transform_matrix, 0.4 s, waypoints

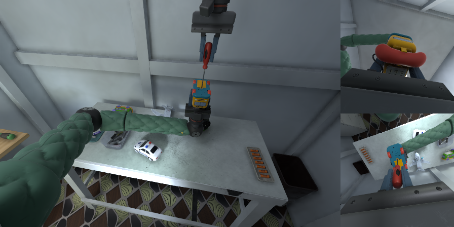R 627 -28 544, 2 0 -100, 7 100 0, 22. L 651 -28 395, -1 0 100, 0 100 0, 57. Base. Head 9 39. Camera 149 13 690, 76 13 -64, 16 -99 0
right matrix: -0.997 0.071 0.016 0.627 0.071 0.997 0.000 -0.028 -0.016 0.001 -1.000 0.544; gripper: 0.022
left matrix: 1.000 -0.005 -0.007 0.651 0.005 1.000 0.000 -0.028 0.007 0.000 1.000 0.395; gripper: 0.057
base: 0.000 0.000 0.000
head: 0.164 0.681

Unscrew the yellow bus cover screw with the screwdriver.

right matrix: -0.639 -0.769 0.013 0.628 -0.769 0.639 -0.003 -0.030 -0.005 -0.012 -1.000 0.541; gripper: 0.000
left matrix: 1.000 -0.005 -0.003 0.651 0.005 1.000 -0.001 -0.028 0.003 0.001 1.000 0.398; gripper: 0.047
